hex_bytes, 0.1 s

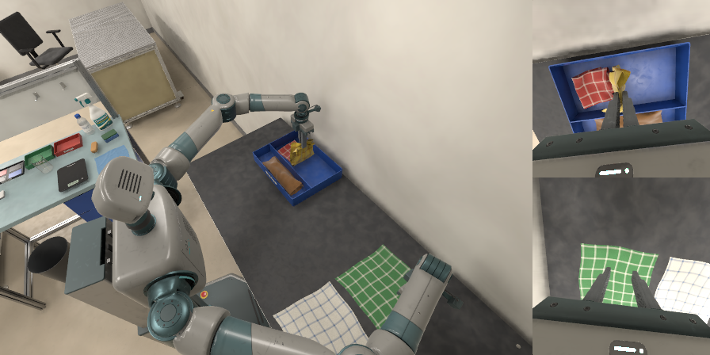R 342 1030 269, 0 100 0, -86 0 -51, 49. L 55 1005 1029, 0 100 0, 51 0 -86, 7. Base. Camera 1150, -10 77 63, 99 13 0

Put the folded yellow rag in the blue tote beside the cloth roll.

8008008008008008009D5808817842822804800F1E800800800
